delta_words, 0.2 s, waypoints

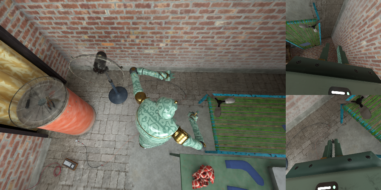R 563 1549 428, 35 74 57, 86 -1 -51, 9. L 295 1222 771, 73 59 34, -2 -48 88, 26. Base. Camera 2359, -4 91 40, 100 4 0

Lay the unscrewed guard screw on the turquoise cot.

R right 0 close 9 L right 0 B512502491
